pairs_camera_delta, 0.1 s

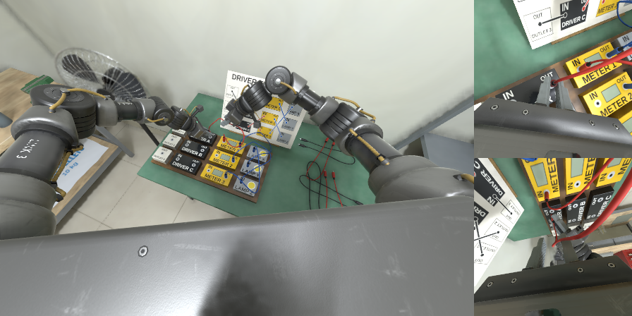R -51 -163 682, -57 19 80, -37 81 -45, 29. L -145 -129 813, 48 15 86, 51 75 -41, 12. Base. Camera 734, 0 -49 -87

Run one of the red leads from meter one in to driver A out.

R: position x=+20 y=-6 z=-29 rotation rx=-1.4 ry=-1.6 rz=+1.8 | L: position x=+1 y=+3 z=+6 rotation rx=+0.1 ry=+0.0 rz=+0.0 grip=-11 | base forward=+0 left=+0 turn_left=+0.0
